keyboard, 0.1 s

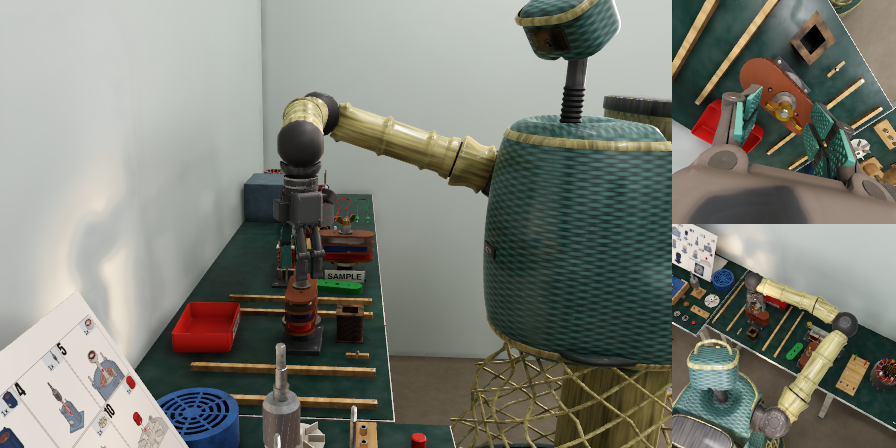R -61 372 1038, 0 100 -1, 45 -1 -89, 64. Base. Camera 534, 0 27 96, 100 -2 0

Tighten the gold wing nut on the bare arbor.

> q11 x40
